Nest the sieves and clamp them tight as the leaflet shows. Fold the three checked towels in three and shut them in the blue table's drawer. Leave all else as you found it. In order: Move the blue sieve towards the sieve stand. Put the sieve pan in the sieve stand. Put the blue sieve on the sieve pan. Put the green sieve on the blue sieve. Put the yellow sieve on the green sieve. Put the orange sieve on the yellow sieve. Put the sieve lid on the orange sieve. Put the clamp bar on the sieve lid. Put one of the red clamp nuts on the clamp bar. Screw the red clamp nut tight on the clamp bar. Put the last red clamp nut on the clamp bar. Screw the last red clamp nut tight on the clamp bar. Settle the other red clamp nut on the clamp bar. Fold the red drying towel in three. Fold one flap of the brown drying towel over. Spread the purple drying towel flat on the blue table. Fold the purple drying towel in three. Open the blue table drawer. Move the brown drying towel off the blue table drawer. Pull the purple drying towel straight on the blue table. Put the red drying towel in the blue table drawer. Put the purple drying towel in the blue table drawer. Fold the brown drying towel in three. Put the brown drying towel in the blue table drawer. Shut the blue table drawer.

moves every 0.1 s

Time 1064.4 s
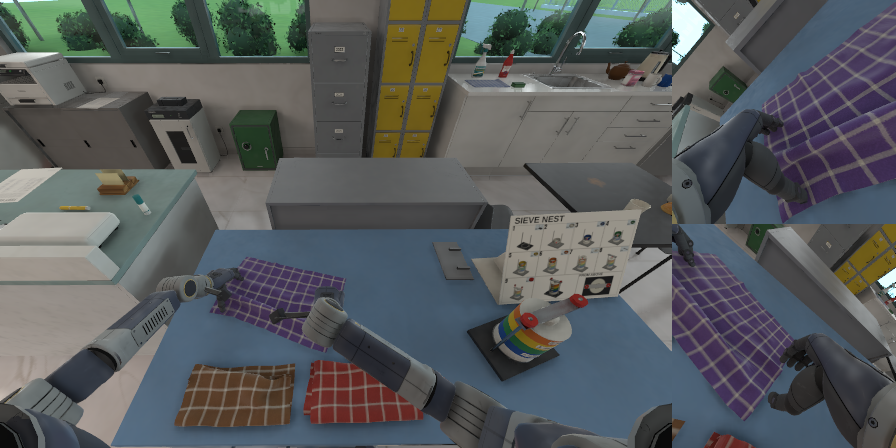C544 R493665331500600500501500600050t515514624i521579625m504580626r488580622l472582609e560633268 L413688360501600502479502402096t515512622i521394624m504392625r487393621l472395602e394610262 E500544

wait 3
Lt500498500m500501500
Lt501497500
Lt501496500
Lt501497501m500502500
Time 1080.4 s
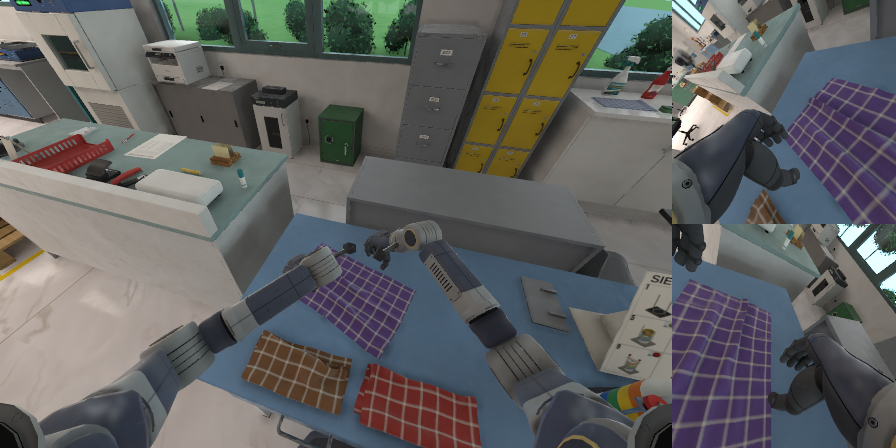C544 R536659373500600500448500585050t515514624i521579625m504580626r488580622l472582609e583619282 L481659354500600500559500420050t515486625i521421626m504421625r487420622l472418609e432619289 E500544

R533500493500505500500 L529499502500505500500 B500507524
R532499493500505500500 L529499501500505500500 B500508524
R530499492499505500500 L528499501500505500500 B499507524
R529499491500504499500 L527499500500504500500 B499507523
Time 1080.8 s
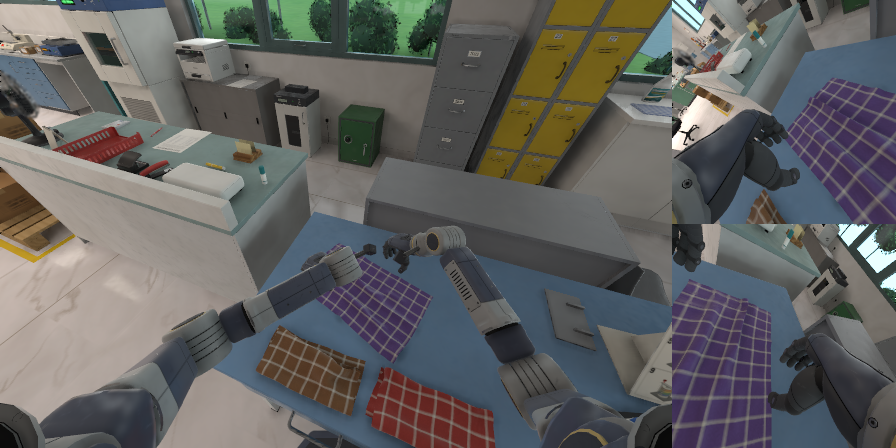C544 R550659370500600500454500589050t515514624i521579625m504580626r488580622l472582609e586621275 L494659355500600500553500415050t515486625i521421626m504421625r487420622l472418609e440617293 E500544

R528499491500504499500 L526499500501504499500 B500507522
R527499491500504500500 L525500499501504499500 B500507521
R526499492500504500500 L523500500500504500500e515492509 B500506520
R524499492500504500500 L523499499500504500500e515491509 B500506519
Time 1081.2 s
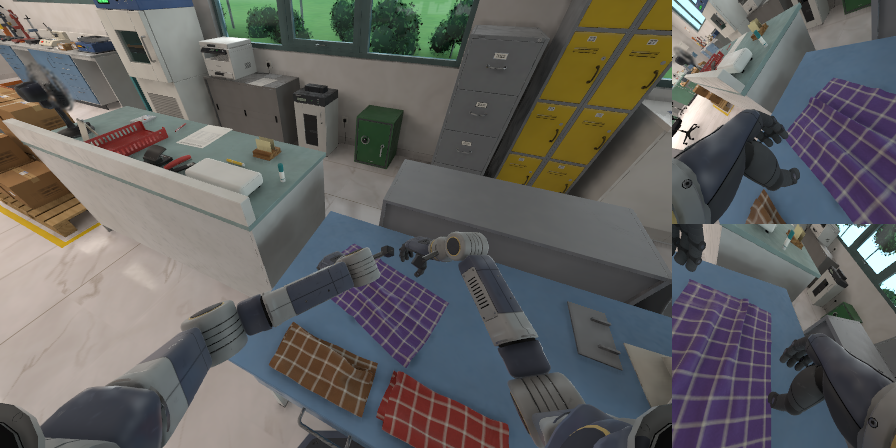C544 R561659367500600500460500592050t515514624i521579625m504580626r488580622l472582609e588623269 L505659355500600500548500412050t515486625i521421626m504421625r487420622l472418609e447614297 E500544

R523499491500504500500 L522499498500504500500 B500505518
R521499491500503500500 L520499498500504500500 B500505517
R520499491500503500500e506499493 L518499498500503500500 B500505516
R518500492500503500500 L517499498500503499500 B500505514
